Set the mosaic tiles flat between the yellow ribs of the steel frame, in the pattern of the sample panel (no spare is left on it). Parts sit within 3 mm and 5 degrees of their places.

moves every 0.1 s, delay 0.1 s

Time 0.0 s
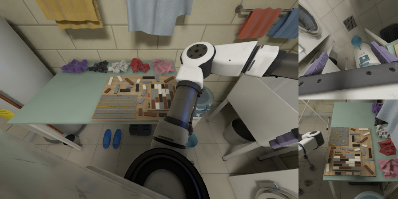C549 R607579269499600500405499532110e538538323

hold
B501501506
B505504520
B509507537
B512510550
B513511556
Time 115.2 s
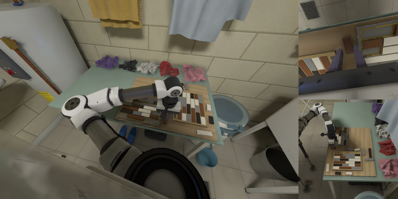C549 R523624323500600500402500519028e436576305

R499516500
R500515500
R500509500
R500504500
hold
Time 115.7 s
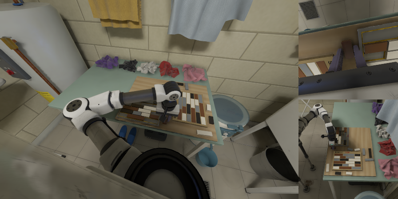C549 R523630323500600499402501519028e435579304

hold
R500500500500501500472
hold
hold
hold
hold
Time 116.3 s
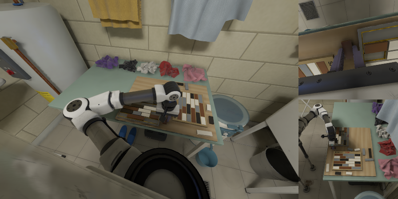C549 R523630323500600499402501520022e435579304

hold
R500489500
R499480501500498501500
R495482504500493500500
R490488507500487500500
R485492510500483500500
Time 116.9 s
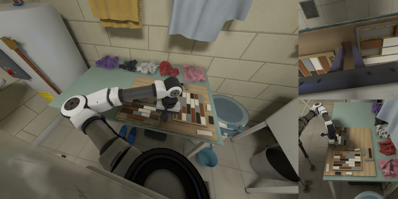C549 R522623324500600500401500512022e434575303

R482494513500482500500
R481496514500482500500
R481497514500482500500
R480497515500481500500e492502488
R480498514500481500500
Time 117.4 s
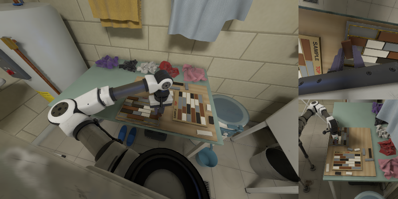C549 R513620331500600499402500482022e430574297

R481499514500481500500
R481499514500482501500
R481499514500482501500
R481500514501481500500
R480500514501481500500
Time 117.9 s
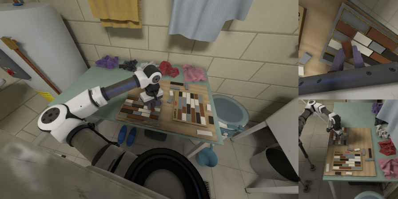C549 R501620339500600499416499445022e426574291

R480500514500482500500
R481501515500482500500
R481501514500481500500
R481501514500481500500
R480502514500482500500
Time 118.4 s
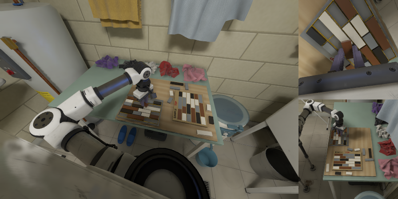C549 R492620346500600499438499421022e425573288

R480503514500482500500
R481503514501482501500
R484504512501483501500
R488504509500485500500
R493503505500490500500
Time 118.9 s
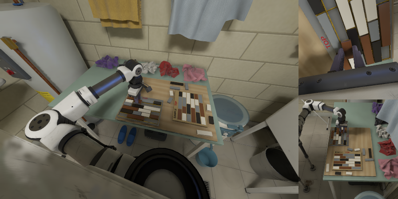C549 R481622354500600499468499405022e424573286

hold
hold
hold
R500504500
R500508500
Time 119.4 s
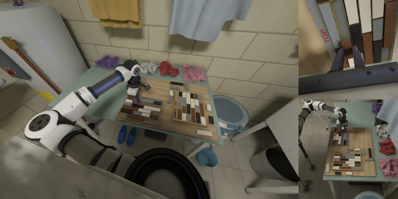C549 R480623355500600499477499403022e423573285

R500509500
R501508499
R501506499
R500504500500500499510
hold
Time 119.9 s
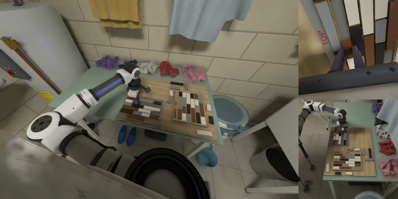C549 R480627355500600500477500403022e423575285

hold
hold
hold
hold
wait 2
R500496501
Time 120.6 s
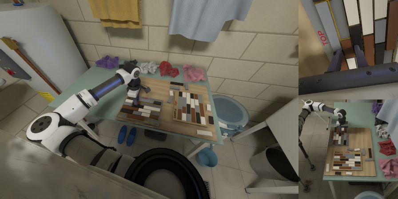C549 R480627355501600500477500403032e423575285

R502489502
R511487506
R522491512
R532495519
R540496522
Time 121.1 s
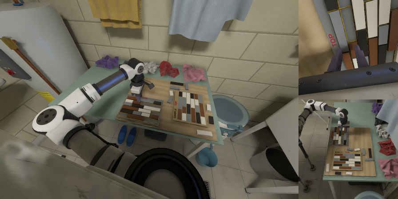C549 R486622359501600499477499403032e426573290

R543497524e526499538
R543497524e530499538
R542498524e532497536
R542499524e534496534
R543500524e534498531
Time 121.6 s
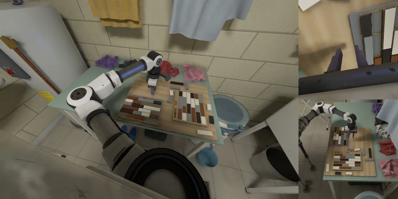C549 R512620373500600498477499403032e445570314

R543501524e537500530
R542501524e539501528
R542502525e540501525
R543503525
R541505523
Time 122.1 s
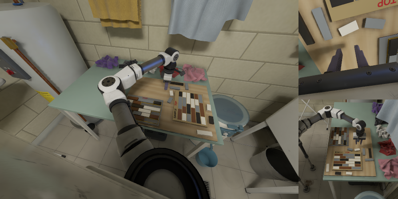C549 R533621385500600498477498403032e462570326

R535507520
R527508516
R514505509
hold
R500500500
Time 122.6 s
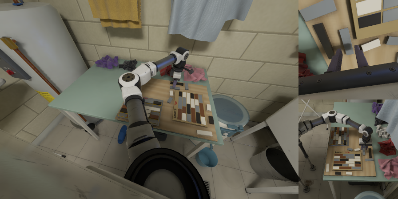C549 R547625393500600498477498403032e480571334

hold
R500500500
hold
R499504500
R499512500
R500516500
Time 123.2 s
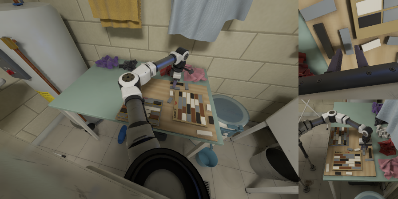C549 R547626393500600499477499403032e479572334

R500513500
R500507500
hold
hold
hold
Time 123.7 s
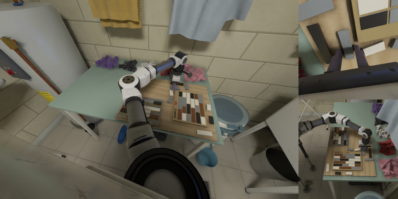C549 R547630393500600499477499403032e479574334

R500500500500500501468
hold
hold
hold
hold
hold
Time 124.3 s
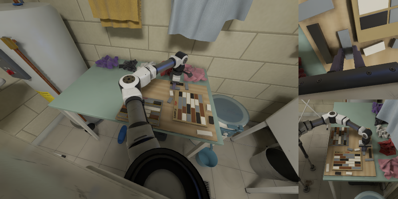C549 R547630393499600499477499403022e479574334

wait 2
R500489500
R499479499
R490479492
R479485484
R469489477
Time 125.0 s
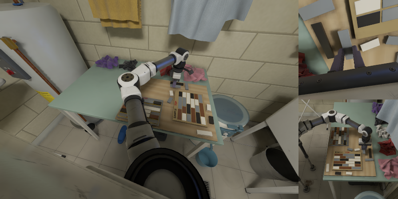C549 R545624391499600499477499403022e477570333

R464492472
R461495470
R460498469
R460499469
R460500469e461505470
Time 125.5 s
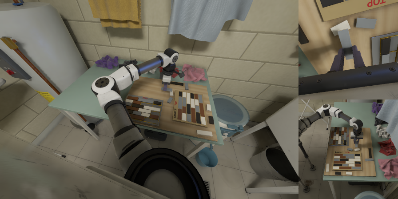C549 R524620375500600500477500403022e451569319

R460501469
R460503470
R460504470
R462505470499501500500
R468506474
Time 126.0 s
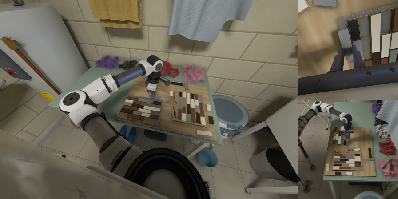C549 R502621359500600500476500403022e432572299

R475506481
R486504490
R495502497
hold
R500500500
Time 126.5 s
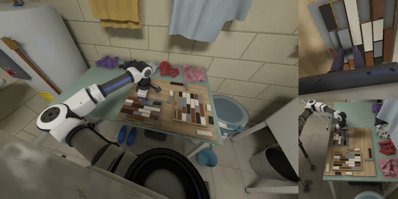C549 R493623352500600499476499403022e427573292

hold
R500503500
R500507500
R500509500
R500508500
R500506500
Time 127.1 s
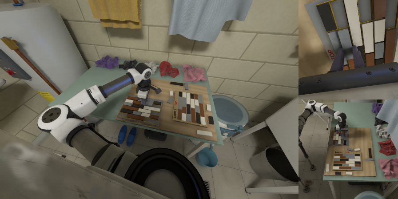C549 R493626352500600499476499403022e427574292

R500504500500500500510
hold
hold
hold
hold
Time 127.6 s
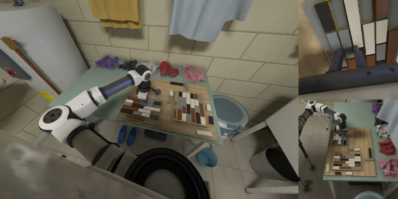C549 R493628352500600499476499403032e427575292

hold
R500492500
R502485500500501500500
R509487504500506500500
R518492510500513500500
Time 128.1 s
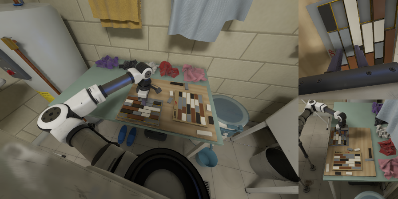C549 R495623353500600499472499404032e428573294

R528496516500517500500
R533497519500518500500e524501533
R536497519500518500500
R536498519500518500500
R536498520500518500500
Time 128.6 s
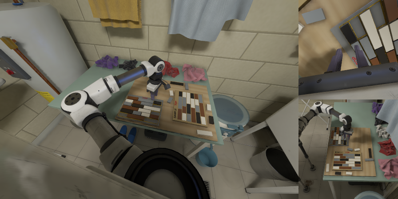C549 R512621362499600499442499419032e440572310

R536498520500518500500
R536498519501518499500
R536499519501518499500
R535500520501518500500
R536500520500518500500
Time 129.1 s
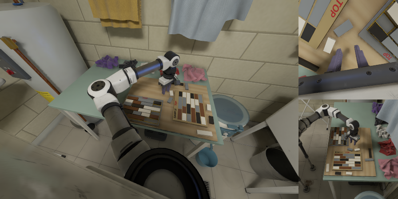C549 R532620373500600499418499443032e457571324

R536500520500518500500
R536500519501519500500
R535500519501519500500
R535501520500518500500
R536502520500518499500
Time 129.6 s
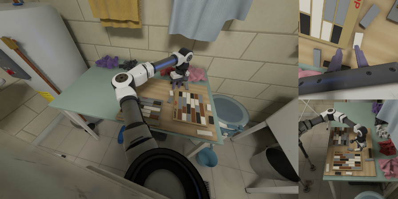C549 R551621384499600498403499475032e478570333

R536503519501518499500
R536504519501518500500
R535504519501518500500
R529505517501517500500
R522507513500515500500
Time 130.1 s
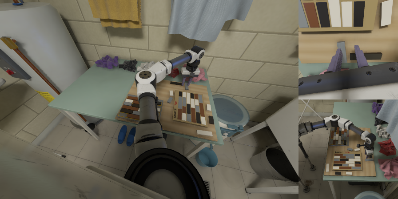C549 R570623394499600499400499509032e501570337

R512505507500509500500
R504502502
hold
hold
R500508500
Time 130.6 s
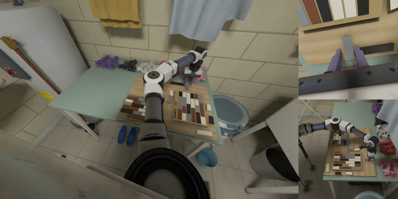C549 R573624395499600498401499517032e505571338

R500516500
R500515501
R500509500
R500504500
hold
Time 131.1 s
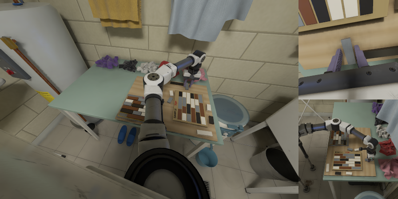C549 R573630395499600498401499517032e505574338

hold
hold
R500500500500500500468
hold
hold
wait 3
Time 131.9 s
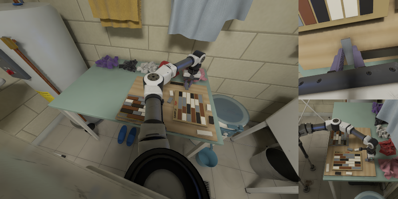C549 R573630396499600499401499517022e505574338

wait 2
R500489500
R499480498500499500500
R492480491500493500500
R484486483500487500500
R476490475500483499500
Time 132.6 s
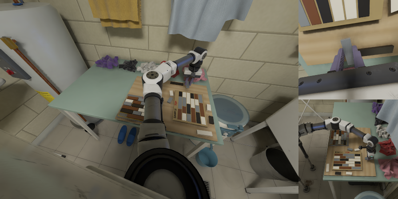C549 R571623393499600499400499510022e499570337

R472493469500482500500e456500494
R469495466499482500500e454504491
R469497466499482500500e457501489
R469497467499481500500e459500487
R469498466499481500500
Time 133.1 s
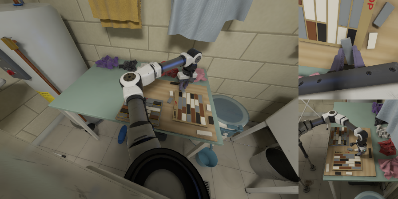C549 R557620378500600500402500480022e479570334

R469498466499482500500
R469500466499482500500
R470500467499481500500
R470500467499481500500
R469501466499481500500
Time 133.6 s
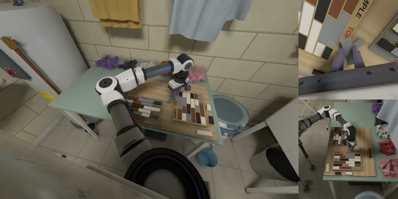C549 R539619358500600500417500444022e454570322

R469501466499482500500
R469502466499482500500
R469502467499481500500
R469502467499481500500
R469503466499482500500
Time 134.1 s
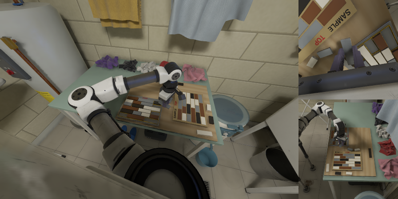C549 R522620340500600500441500419022e436571305

R469503466499482500500
R470503468499482500500e475506461
R475504472499482501500
R481505479499485501500
R489503489500491500500
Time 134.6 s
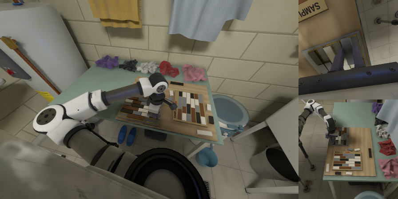C549 R508621324500600499469499405022e425572289

R497501496
hold
R500500500
R499501500
R500504500
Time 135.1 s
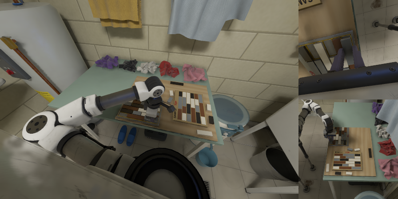C549 R505622321501600499476499403022e423572285

R500508500
R500509500
R500509501
R500507501
R500504500500500500510
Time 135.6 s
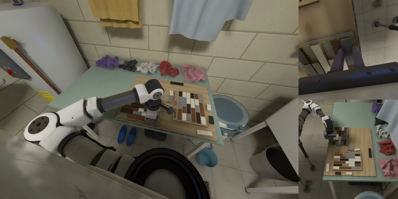C549 R505626321500600499476499403022e423575284

hold
hold
hold
hold
hold
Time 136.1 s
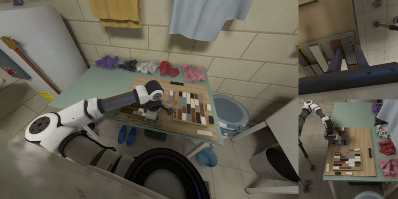C549 R505627321500600499476499403032e423575284

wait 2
R500492500
R502485501500499500496
R511487503500494500500
R522493506500488500500
R532495509500484500500
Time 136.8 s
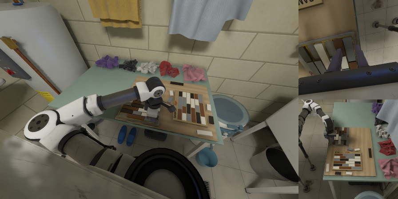C549 R508622322500600499483499402028e426571290

R538496511500482500500
R541497512500482500500
R542498512500482500500
R542498512500482500500
R541498512501482500500
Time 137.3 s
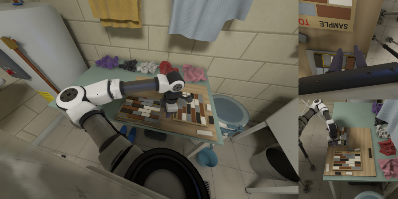C549 R527620328500600499513499401028e439565308

R541498512501482499500
R541499512501482499500e537497527
R541500512500482500500
R541500512500482500500
R541500512501482499500
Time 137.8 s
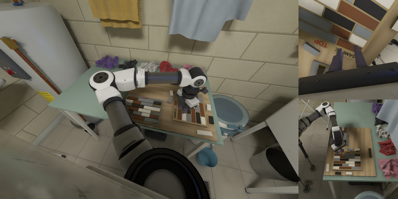C549 R550620334499600499546499411028e461562325

R541500511501482499500
R541501512500482500500
R542501512500482500500
R541502512500482499500
R541502512501482499500
